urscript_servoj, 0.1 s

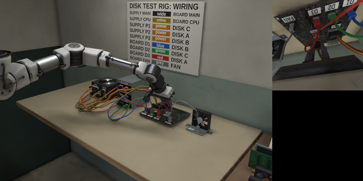R joints -16 98 104 80 -65 -66 -77, 921 -219 73, 58 4 -81, -7 100 0, 21. Torso joints 652. Base. Camera 29 -907 549, 66 67 -34, 71 -70 0
servoj([-0.2831, 1.7082, 1.8089, 1.3943, -1.1375, -1.1552, -1.3364])
rq_move(207)
set_torso([0.652])
set_base([0.000, 0.000, 0.0000])

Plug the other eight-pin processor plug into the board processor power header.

servoj([-0.2810, 1.6989, 1.8140, 1.3916, -1.1285, -1.1510, -1.3398])
rq_move(254)
